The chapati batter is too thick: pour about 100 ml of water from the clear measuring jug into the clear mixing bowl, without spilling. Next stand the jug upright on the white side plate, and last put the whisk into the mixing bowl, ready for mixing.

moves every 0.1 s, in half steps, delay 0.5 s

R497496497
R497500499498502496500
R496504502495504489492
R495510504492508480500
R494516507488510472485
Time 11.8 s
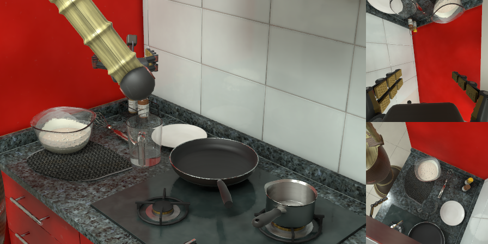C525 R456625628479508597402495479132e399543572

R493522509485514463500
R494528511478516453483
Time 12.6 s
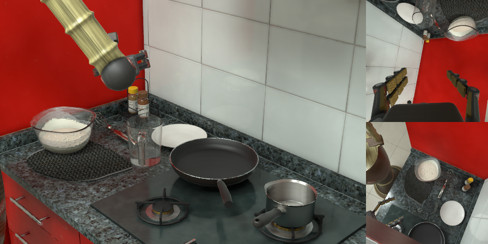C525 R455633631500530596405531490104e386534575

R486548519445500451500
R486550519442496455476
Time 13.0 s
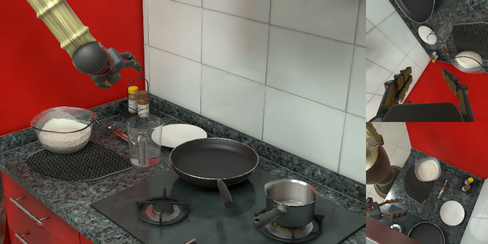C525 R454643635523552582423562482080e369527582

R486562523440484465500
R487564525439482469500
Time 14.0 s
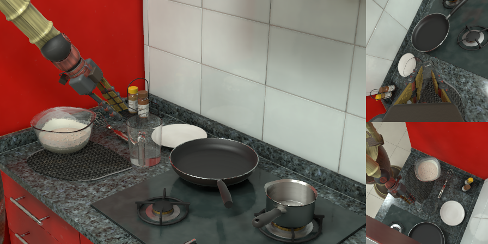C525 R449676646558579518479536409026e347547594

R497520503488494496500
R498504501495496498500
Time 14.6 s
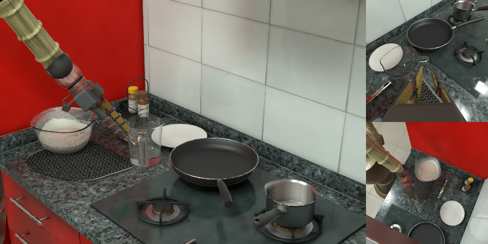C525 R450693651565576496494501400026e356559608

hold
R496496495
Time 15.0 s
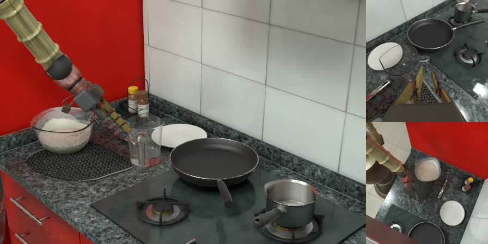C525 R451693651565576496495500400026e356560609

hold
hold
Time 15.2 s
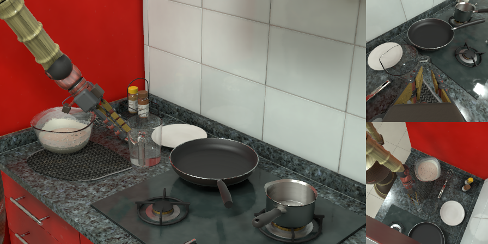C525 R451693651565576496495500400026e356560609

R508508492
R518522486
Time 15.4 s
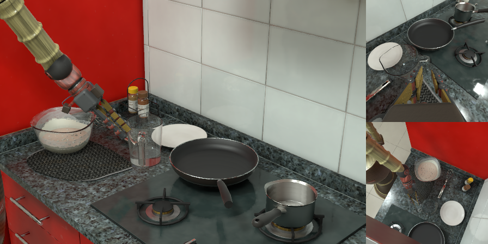C525 R450693651565576496495500400026e356559609

R529534481500498500500
R535538481
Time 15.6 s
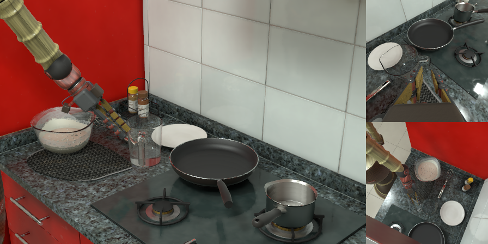C525 R450693651565576497495500400026e356559609

R539542484500498500500
R538546488
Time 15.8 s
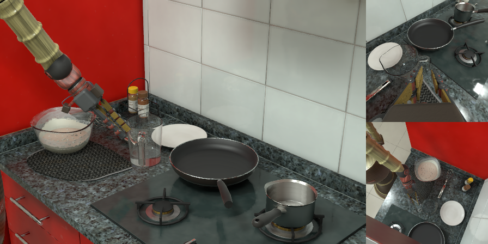C525 R451693651565576497495500400026e357560609

R541548494
R540548496
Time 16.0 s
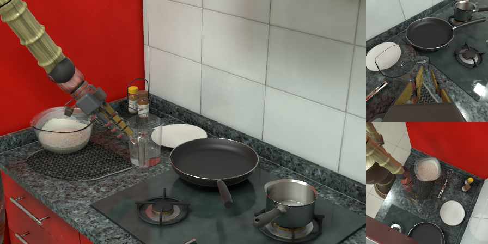C525 R455698649565576497495500400026e359563609

R533538497
R523524497
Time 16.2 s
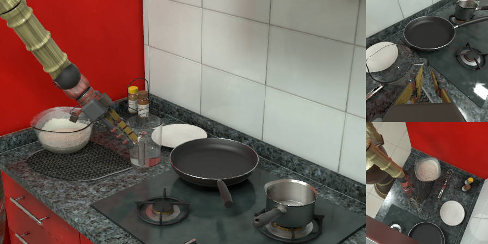C525 R458702647565576497495500400026e363567610

R510510498
hold
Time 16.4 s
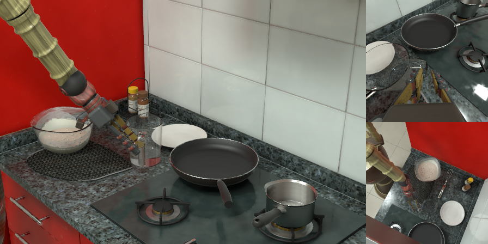C525 R463708647565576497496500400026e367571612

hold
R497496497500500500474
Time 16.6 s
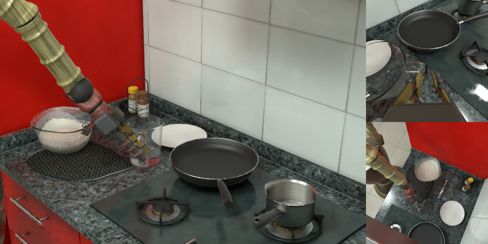C525 R467712647565576497495500400026e371576613

hold
R499498498
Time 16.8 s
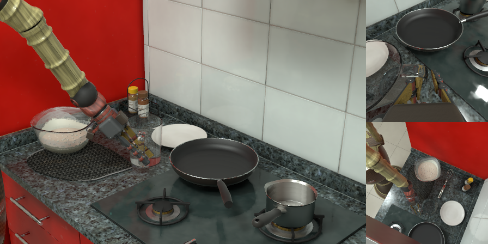C525 R469714647565576497496500400026e372577613

hold
hold
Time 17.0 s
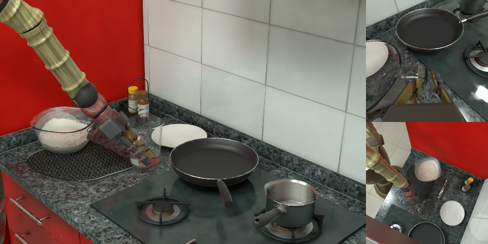C525 R469714647565576497496500400026e372578613

hold
hold
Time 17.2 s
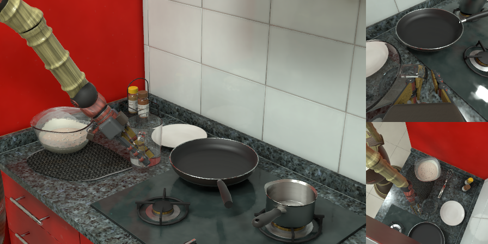C525 R469714647565576497496500400024e372577613

hold
hold
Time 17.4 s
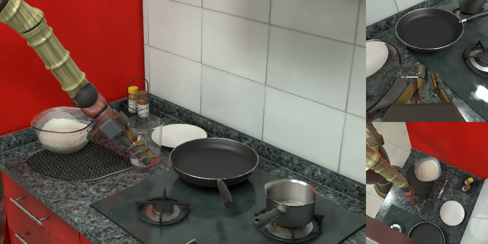C525 R469714647565576497496500400015e372578613

R498498496497500499500
hold
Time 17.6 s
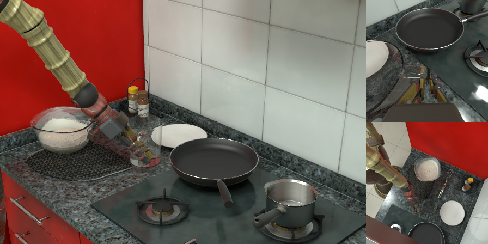C525 R469714647565576498496501400010e372578613

hold
R498476496
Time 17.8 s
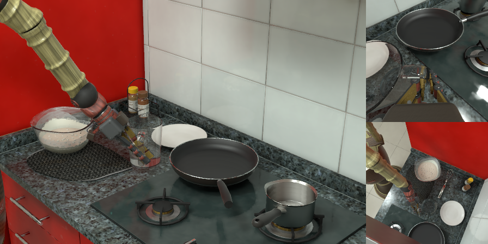C525 R469714647565576498496501400009e371578613

R497454497497498499500
R489432500497492499500
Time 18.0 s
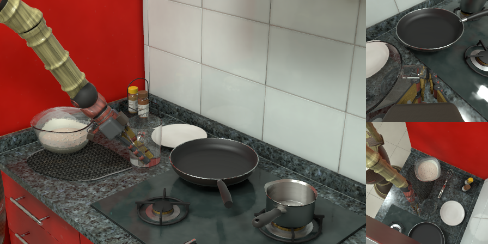C525 R469714647565576498496502400009e371578613

R477422501500482500500
R463422500499472498500
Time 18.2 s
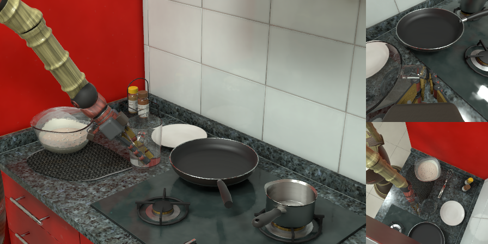C525 R469714647565576498496502400009e371578613

R454430500497466497500
R453444502492464497500
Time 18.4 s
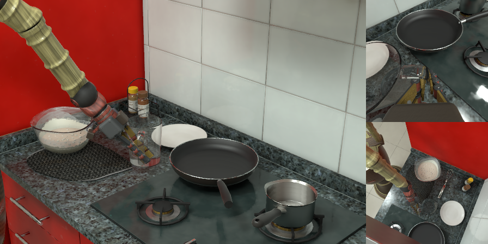C525 R468709647565576497497499400008e371575613

R457454507488464496500
R463460511485466495500
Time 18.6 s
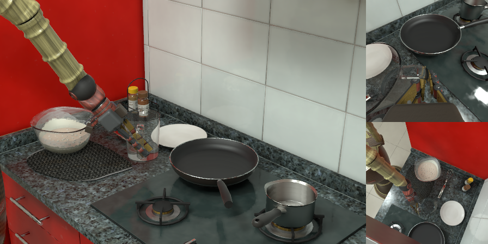C525 R466702647565576502505498400008e367568610

R464458513482468492500
R465456515478470490500
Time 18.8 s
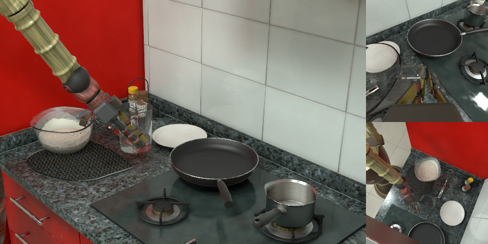C525 R462697647565575507514497401008e361564605

R465456515478472488500
R466456517478474488500
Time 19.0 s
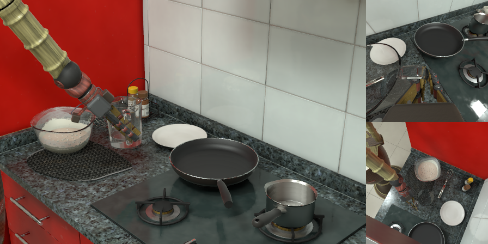C525 R457692647565575512527491404008e357560602

R466456518477476486500
R467458520476478484500
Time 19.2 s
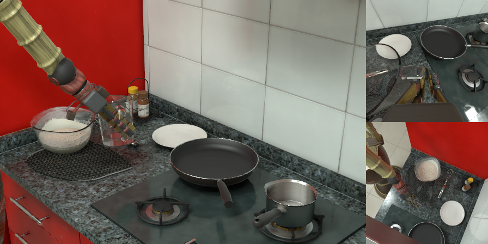C525 R454689649566574514538484409008e353557601

R468460522477478481500
R467462525476480480500
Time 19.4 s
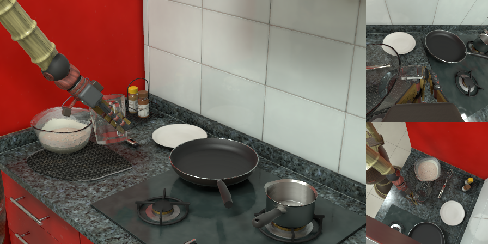C525 R451685650568572514546474415008e351554601

R467464525476482478500
R465466525476486478500
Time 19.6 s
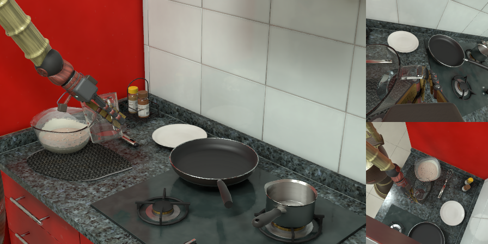C525 R447681652570570514551464422008e349550601

R469468524477488477500
R473476518483492481500
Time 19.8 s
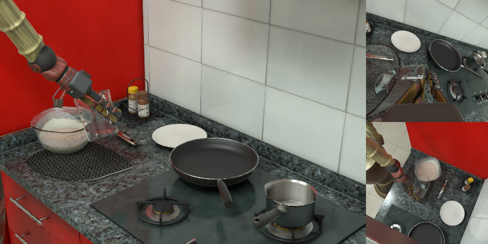C525 R444677655574566513554453431008e348548602

R481484512488494488500
R489488505
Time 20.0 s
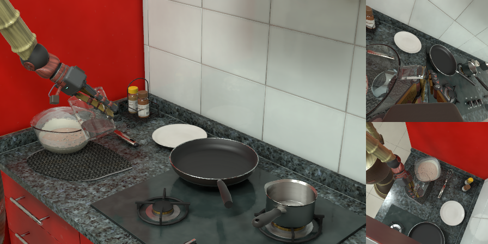C525 R440673658579560511554439441008e346547603

R496492500499498498500
hold
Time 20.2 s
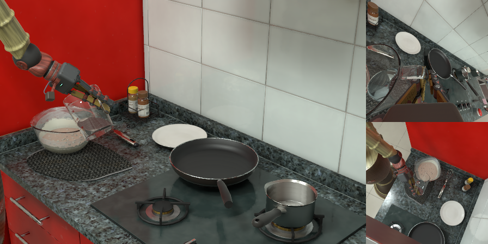C525 R438671660583555510551432447008e345546606

hold
hold
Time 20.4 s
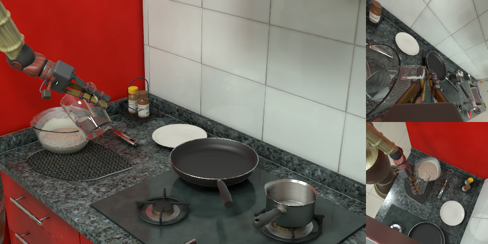C525 R436669662586551509549427452008e345547608

R497496499501500502500
R497496497
